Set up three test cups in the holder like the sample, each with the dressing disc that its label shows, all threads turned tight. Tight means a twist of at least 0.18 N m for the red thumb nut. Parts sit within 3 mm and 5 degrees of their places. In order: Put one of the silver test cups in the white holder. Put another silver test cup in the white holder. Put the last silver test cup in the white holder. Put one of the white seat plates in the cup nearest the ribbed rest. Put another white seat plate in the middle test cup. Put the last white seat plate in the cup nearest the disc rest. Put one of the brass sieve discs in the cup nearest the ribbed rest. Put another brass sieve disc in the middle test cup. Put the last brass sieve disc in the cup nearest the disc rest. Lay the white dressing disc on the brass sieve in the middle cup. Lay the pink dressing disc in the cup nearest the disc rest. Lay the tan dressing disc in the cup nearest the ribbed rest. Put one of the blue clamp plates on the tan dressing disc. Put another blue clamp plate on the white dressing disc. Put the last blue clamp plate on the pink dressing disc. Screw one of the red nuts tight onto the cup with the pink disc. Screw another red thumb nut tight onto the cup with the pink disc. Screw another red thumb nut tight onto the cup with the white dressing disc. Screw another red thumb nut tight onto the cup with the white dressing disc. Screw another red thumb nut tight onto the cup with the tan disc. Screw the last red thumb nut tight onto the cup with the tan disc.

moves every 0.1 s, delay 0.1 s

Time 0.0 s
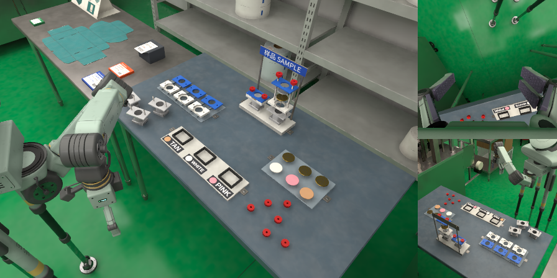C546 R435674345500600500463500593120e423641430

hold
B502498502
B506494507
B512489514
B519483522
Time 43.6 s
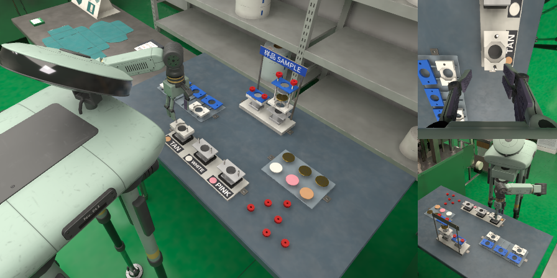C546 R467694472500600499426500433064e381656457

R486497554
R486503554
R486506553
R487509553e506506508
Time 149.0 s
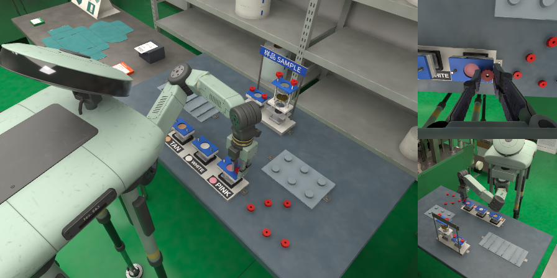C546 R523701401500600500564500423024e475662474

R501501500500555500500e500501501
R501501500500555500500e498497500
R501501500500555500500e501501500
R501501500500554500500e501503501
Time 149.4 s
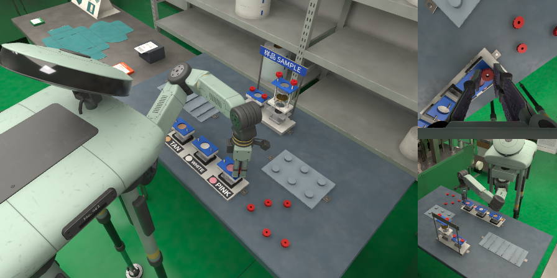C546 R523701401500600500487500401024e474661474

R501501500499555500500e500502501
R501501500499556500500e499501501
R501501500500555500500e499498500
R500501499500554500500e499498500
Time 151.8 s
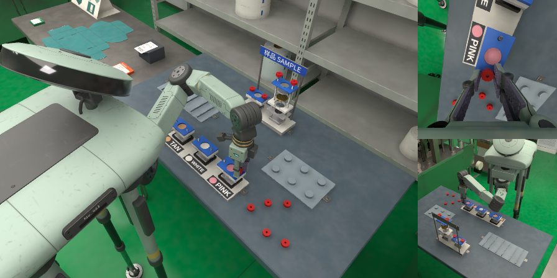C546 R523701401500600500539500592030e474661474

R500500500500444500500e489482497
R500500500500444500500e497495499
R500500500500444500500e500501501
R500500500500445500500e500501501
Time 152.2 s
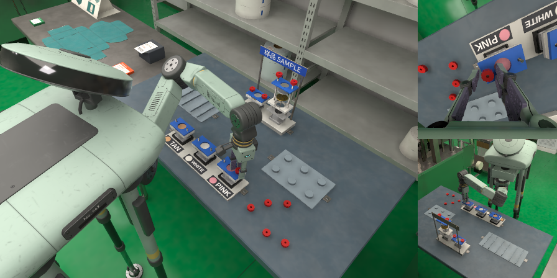C546 R523701401500600500459500591034e470653473

R500500500500444500500e499499500
R500500500500444500500e498498500
R500500501500444500500e499501501
R500500501500445499500e502505501
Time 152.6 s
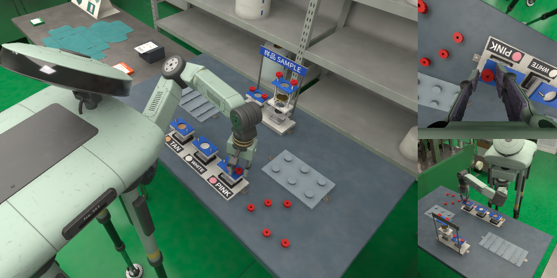C546 R523701401500600500405500532034e470653473

R501500500500444499500e499500500
R500500500500444500500e498497499
R500500500500444500500e501501500
R500500500500443500500e502504502
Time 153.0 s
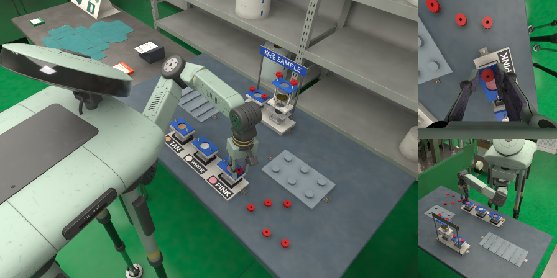C546 R523701401500600500411500454034e469653473

R500500500500445500500e499498500
R500500500500445500500e498498500
R499500500500445500500e500502501
R500500500500443500500e501502501
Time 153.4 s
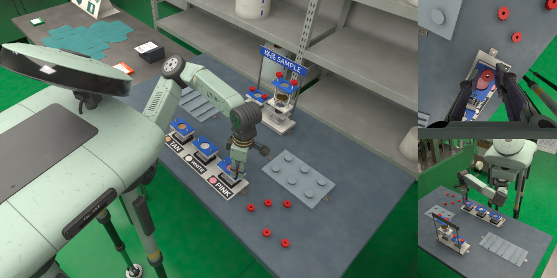C546 R523701401500600500474500404034e470653473

R500500500500444500500e500500500
R500500500500444500500e499499500
R499500500500445500500e499498500
R500500500500443500500e499498500
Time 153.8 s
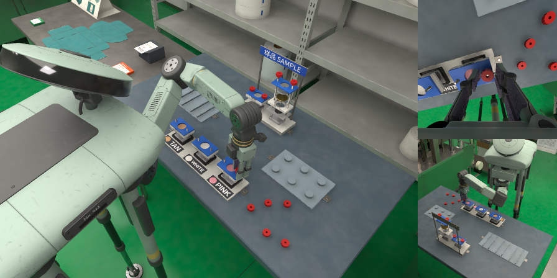C546 R523701401500600500553500415034e470653473

R500500500500444500500e502504501
R500500500500447500500e498497499
R500500500500467500500
hold
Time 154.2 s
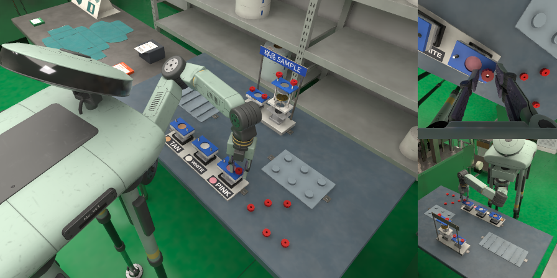C546 R523701401500600500598500479034e469653473

hold
R500500500500500500482
hold
hold
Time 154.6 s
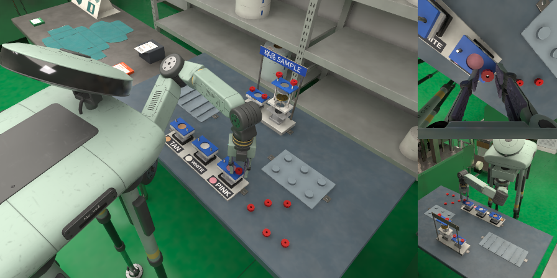C546 R523701401500600500600500490034e468651472

hold
hold
hold
hold
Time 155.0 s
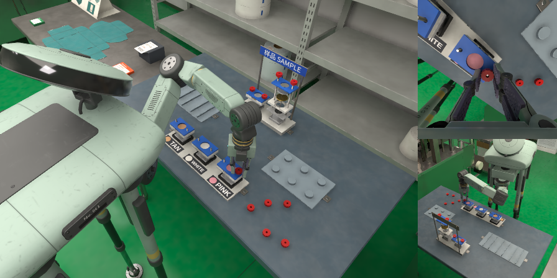C546 R523701401500600500600500490024e468651472

hold
R501500500500504500500
R501500500500523500490
R500500500500544500500e515527506
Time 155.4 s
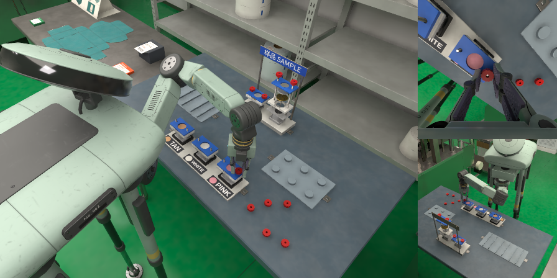C546 R523701401500600500599500488024e469651472

R500500500500554500500
R500500500500556500500e510517503
R500500500500556500500e504507501
R500500500500556500500e501503501
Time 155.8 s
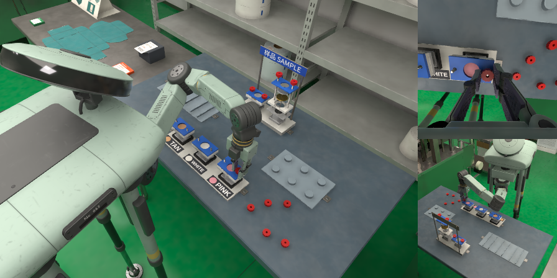C546 R523701401500600500566500425023e474661474

R500500500500558500500e498498500
R501500500500556500500e500500500
R501500500500557500500e501502500
R501500500500557500500e499498500
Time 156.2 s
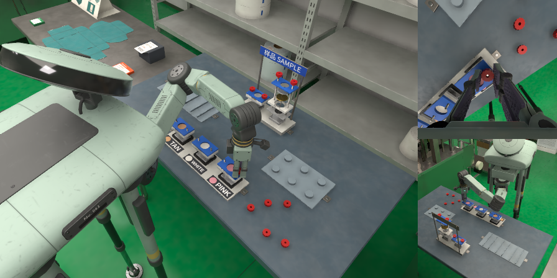C546 R523701401500600500490500401023e474661474

R500500500500558500500e501501500
R500500500500557500500e502502500
R500500500500557500500e499497499
R500500500500556500500e500500500
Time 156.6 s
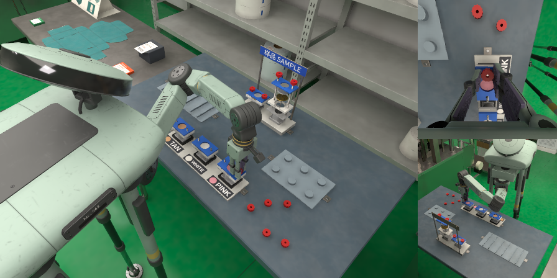C546 R523701401500600500419500442023e475662475

R500500500501557500500e502502500
R500500500500557500500e499497499
R500500500500557500500e500500500
R500500500500557500500e501501500
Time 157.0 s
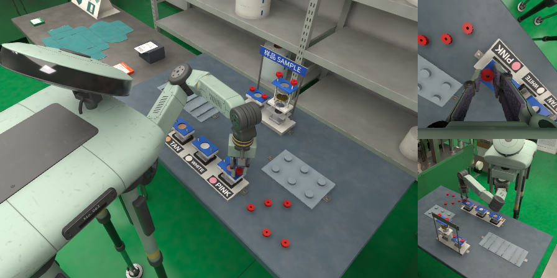C546 R523701401500600500402500520023e475662474

R500500500501557500500e499496499
R500500500500558500500e500500500
R500500500500557500500e502503500
R500500500500556500500e499498500
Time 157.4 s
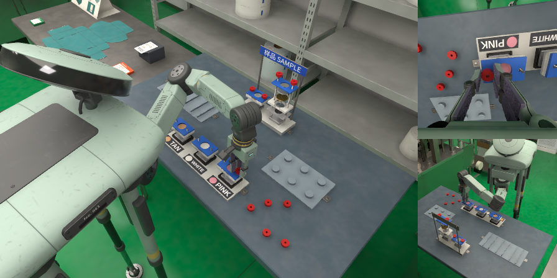C546 R523701401500600500450500587023e475662474

R500500500500557500500e500500500
R500500500500557500500e501502500
R500500500500558500500
R500500500500554500500e512520501
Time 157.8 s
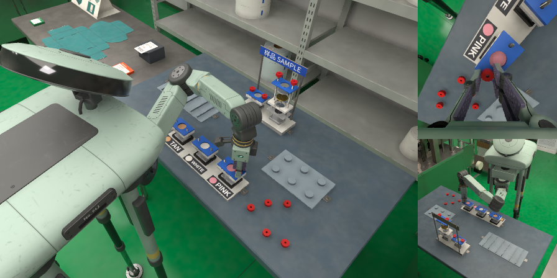C546 R523701401500600500530500596023e475662474

R500500500500534500500
hold
hold
hold
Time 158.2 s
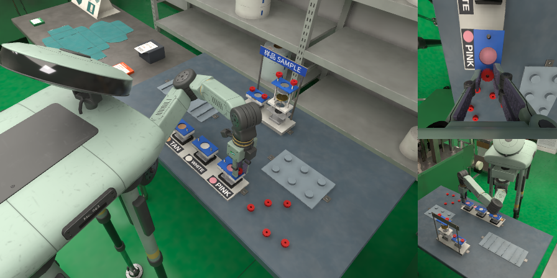C546 R523702401500600500573500568023e479668475

R500500500500477500510
R500500500500454500500
R500500500500445500500
R500500500500444500500e481468496
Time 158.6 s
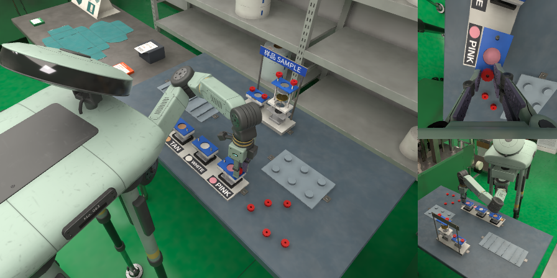C546 R523702401500600500547500588028e476663474

R500500500500444500500e483472495
R500499500500444500500e491486498
R500500500500443499500e499500501
R500500500500444500500e499499500
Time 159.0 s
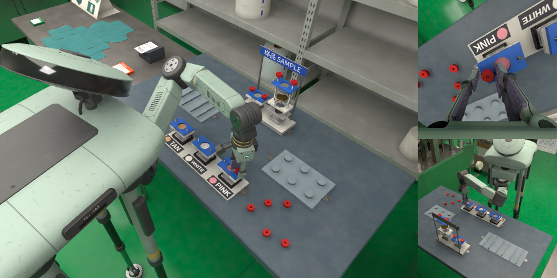C546 R523701401500600500466500594034e470653473

R500500500500444500500e498498500
R500500500500444500500e500501501
R500500501500444500500e502504501
R500500501500444500500e498499500
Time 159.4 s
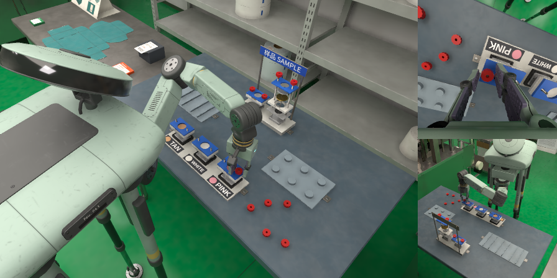C546 R523702401500600500408500539034e470653473

R500500500500443500500e498498500
R500500500500443500500e500501501
R500500500500444500500e500501501
R500500500500444500500e500501500
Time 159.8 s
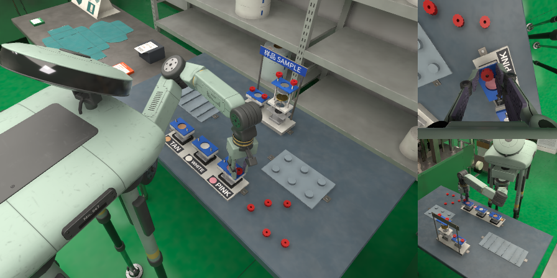C546 R523702401500600500410500457034e470653473

R500500500500443500500e501503501
R500500500500444500500e499499500
R500500500500443500500e498497499
R500500500501444500500e500501501
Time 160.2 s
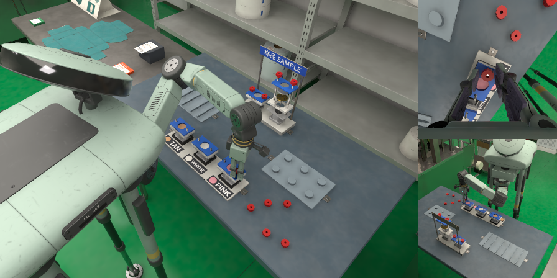C546 R523702401500600500471500404034e470653473

R500500500500444500500e502503501
R500500500500444500500e498497500
R499500500500443500500e499498499
R499500500500443500500e500501500
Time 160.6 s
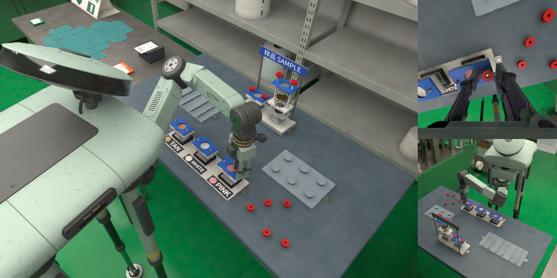C546 R523702401500600500551500414034e469653473

R500500500500444500500e501501500
R500500500500448500500e502501499
R500500500500467500500
R500500500500487500500
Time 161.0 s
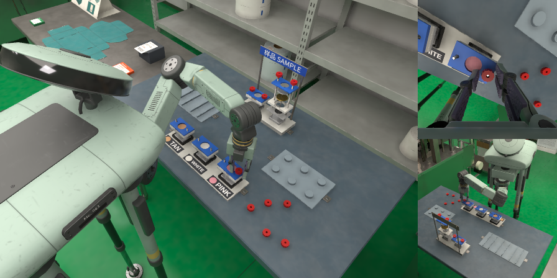C546 R523702401500600500597500477034e469653473

Re502502500
R500500500500500500482
hold
R500500500
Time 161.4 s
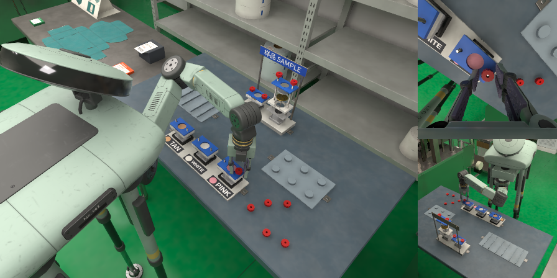C546 R523702401500600500599500489033e470653473

hold
hold
hold
hold
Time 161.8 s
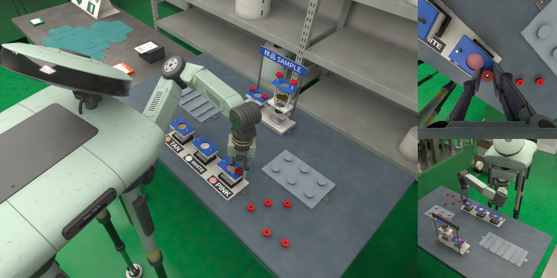C546 R523702401500600500599500489024e470653473

hold
R500500500500504500500
R500500500500524500500
R500500500500545500500
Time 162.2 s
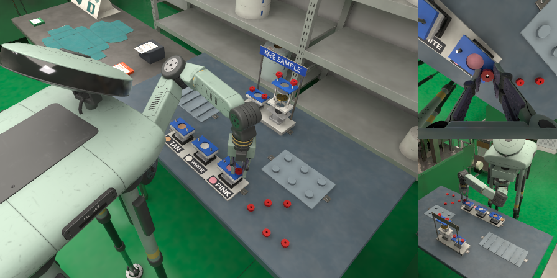C546 R523702401500600500599500487024e470654473

R501500500500555500500
R501500500500557500500e509515502
R500500500500557500500e501501500
R500500500500557500500e500500500
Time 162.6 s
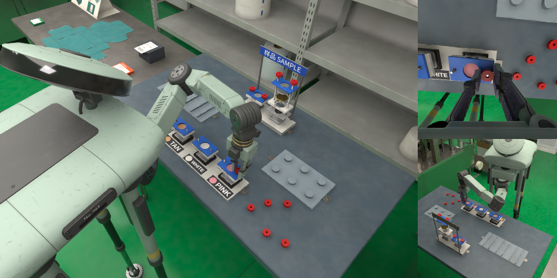C546 R523702401500600500565500424024e475662475

R500500500500556500500e501502500
R501500500500557500500e499497499
R501500500500557500500e500500500
R500500500500557500500e501502500
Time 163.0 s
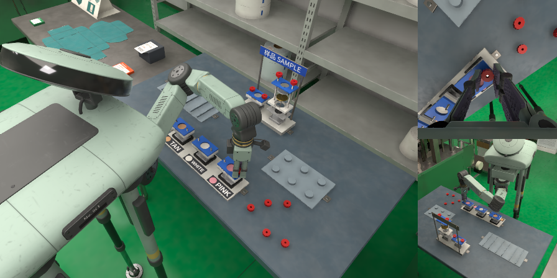C546 R523702401500600500488500401024e474661474

R500500500500556500500e499498500
R500500500500558500500e500499500
R500500500500558500500e501501500
R500500500500556500500e499498500
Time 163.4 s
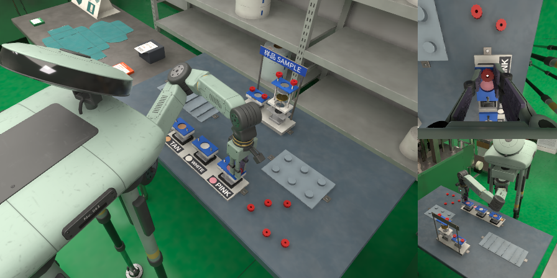C546 R523702401500600500418500443024e475662474

R500500500500556500500e501501500
R500500500500557500500e501502500
R500500500500558500500e499497499
R500500500500557500500e500500500
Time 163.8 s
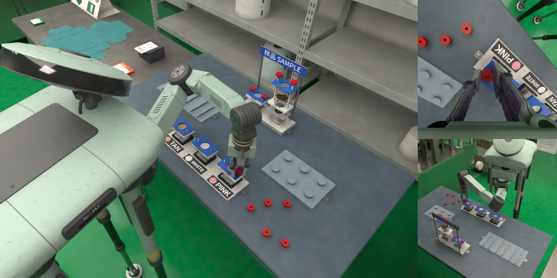C546 R523702401500600500403500522024e475662474

R500500500500556500500e501501500
R500500500500556500500e499498500
R500500500500557500500e501501500
R500500500500557500500e501502500
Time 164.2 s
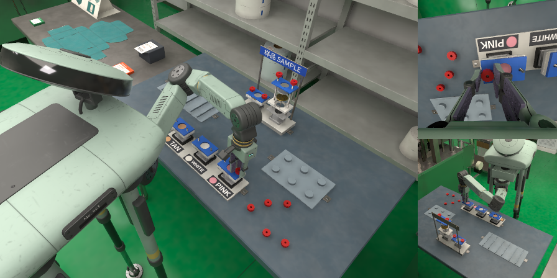C546 R523702401500600500451500587024e475661474

R500500500500558500500e498497500
R500500500500558500500e502504501
R500500500500557500500
R500500500500553500500e506511501
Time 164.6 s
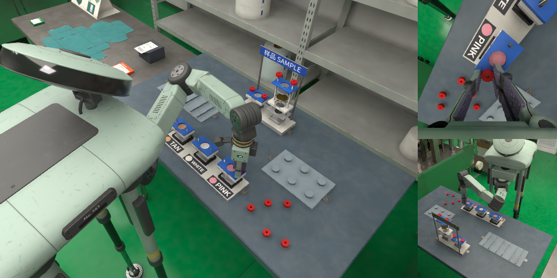C546 R523702401500600500532500595024e475662475

R500500500500534500500e499498500
hold
hold
hold
